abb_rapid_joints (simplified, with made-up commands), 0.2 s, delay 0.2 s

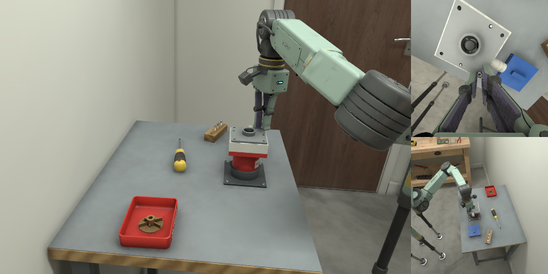R joints -39 105 69 119 67 100 -104, 580 -155 139, 0 0 -100, 33 -94 0, 8. Torso joints 584. Base. Camera 820 630 473, -10 -90 -43, -100 9 4
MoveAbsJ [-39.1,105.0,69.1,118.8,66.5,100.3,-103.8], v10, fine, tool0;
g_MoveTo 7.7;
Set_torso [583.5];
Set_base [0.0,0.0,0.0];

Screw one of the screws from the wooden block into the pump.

MoveAbsJ [-39.8,104.6,69.0,118.8,66.6,100.9,-47.0], v20, fine, tool0;
g_MoveTo 5.4;
Set_base [-0.1,0.1,0.0];
